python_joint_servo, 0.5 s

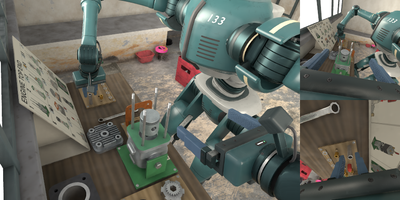R joints 100 38 -126 108 -98 75 -20, 415 -234 792, -1 -29 -96, 100 1 -1, 28. L joints 105 101 -101 111 -17 82 -82, 311 305 1073, 0 -96 -26, -100 0 0, 110. Torso joints 339. Base. Camera 563 511 1366, -39 -67 -63, -89 45 6
right.servo_j([1.739, 0.662, -2.197, 1.888, -1.708, 1.309, -0.346])
right.gripper.move(0.028)
left.servo_j([1.840, 1.761, -1.756, 1.930, -0.303, 1.428, -1.439])
left.gripper.move(0.110)
torso.move(0.339)
base.move(0.000, 0.000, 0.000)

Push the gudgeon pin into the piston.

right.servo_j([1.719, 0.667, -2.208, 1.884, -1.740, 1.286, -0.339])
right.gripper.move(0.010)
